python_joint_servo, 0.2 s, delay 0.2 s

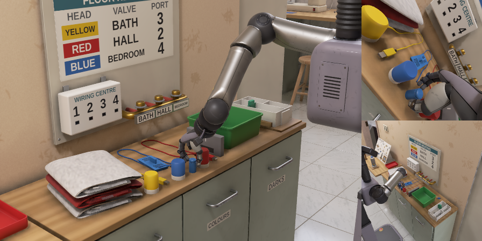R joints 107 -13 50 96 -112 -67 117, 433 127 29, 0 -16 -99, 100 -2 0, 34, tips 13 16 104, 20 63 105, 5 63 106, -8 34 55. Torso joints 713. Base. Camera -411 1186 619, 61 -73 -32, -77 -64 -1
arm.servo_j([1.871, -0.228, 0.879, 1.677, -1.954, -1.167, 2.041])
arm.gripper.move(0.034)
arm.move_thumb(0.013, 0.016, 0.104)
arm.move_index(0.020, 0.063, 0.105)
arm.move_middle(0.005, 0.063, 0.106)
arm.move_ring(-0.008, 0.034, 0.055)
torso.move(0.713)
base.move(0.000, 0.000, 0.000)

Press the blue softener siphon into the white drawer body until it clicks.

arm.servo_j([1.869, -0.230, 0.877, 1.674, -1.956, -1.167, 2.041])
arm.gripper.move(0.026)
arm.move_thumb(0.013, 0.020, 0.104)
arm.move_index(0.020, 0.058, 0.105)
arm.move_middle(0.005, 0.058, 0.105)
